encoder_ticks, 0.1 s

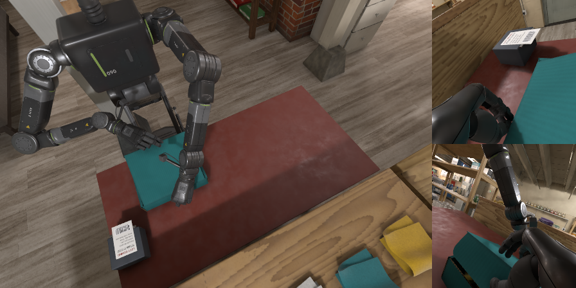R joints 28 45 -72 137 -17 -45 76, 323 7 141, 32 53 -78, 74 38 55, 43, tips 16 17 124, 24 75 125, 6 75 125, -10 40 66, -21 39 59. L joints 99 6 -148 71 -4 8 141, 557 6 48, -11 -13 -99, -77 64 0, 0, tips 15 -41 123, 24 -50 125, 6 -50 125, -10 -41 60, -21 -40 55. Torso joints 339. Base. Camera 853 83 932, -45 16 -88, 42 91 -5
2368,2563,1224,3606,1860,1536,2912,43,16,17,124,24,75,125,6,75,125,-10,40,66,-21,39,59,3180,2114,366,2853,1997,2137,3651,0,15,-41,123,24,-50,125,6,-50,125,-10,-41,60,-21,-40,55,339,0,0,2048

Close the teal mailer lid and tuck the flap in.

2367,2562,1224,3603,1857,1540,2912,40,13,20,124,24,75,125,6,75,125,-10,40,66,-21,39,60,3179,2114,366,2853,1997,2137,3650,0,15,-44,122,23,-48,124,6,-50,124,-10,-41,61,-21,-40,55,339,0,0,2048
